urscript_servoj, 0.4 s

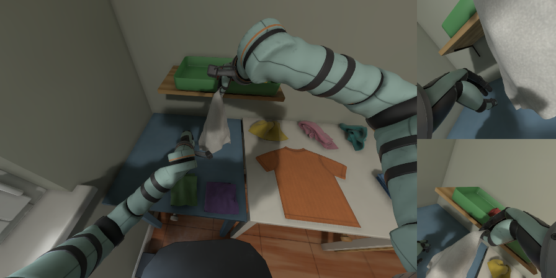R joints 91 53 -53 115 87 -103 117, 533 -63 1128, 21 23 -95, 98 -4 21, 0, tips 13 39 102, 18 45 105, 3 45 104. L joints 34 13 -38 110 7 -96 95, 537 45 888, 45 -14 -88, -88 -25 -41, 17, tips 13 -25 104, 18 -54 106, 3 -54 105. Torso joints 233. Base. Head -3 41. Camera 149 -5 1354, 65 -4 -76, -5 -100 1
servoj([1.5866, 0.9325, -0.9322, 2.0082, 1.5166, -1.8049, 2.0359]) # right
rq_move(255) # right
set_thumb([0.013, 0.039, 0.102]) # right
set_index([0.018, 0.045, 0.105]) # right
set_middle([0.003, 0.045, 0.104]) # right
servoj([0.5885, 0.2289, -0.6554, 1.9219, 0.1263, -1.6672, 1.6558]) # left
rq_move(203) # left
set_thumb([0.013, -0.025, 0.104]) # left
set_index([0.018, -0.054, 0.106]) # left
set_middle([0.003, -0.054, 0.105]) # left
set_torso([0.233])
set_base([0.000, 0.000, 0.0000])
set_head([-0.0491, 0.7191])

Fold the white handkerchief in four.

servoj([1.5873, 0.9325, -0.9325, 2.0085, 1.5172, -1.8056, 2.0368]) # right
set_thumb([0.014, 0.048, 0.098]) # right
set_index([0.017, 0.036, 0.101]) # right
set_middle([0.004, 0.042, 0.103]) # right
servoj([0.5511, 0.2464, -0.6470, 1.9813, 0.1221, -1.6845, 1.6500]) # left
rq_move(170) # left
set_thumb([0.013, -0.018, 0.104]) # left
set_index([0.018, -0.060, 0.105]) # left
set_middle([0.003, -0.061, 0.105]) # left
set_base([0.000, 0.000, 0.0005])
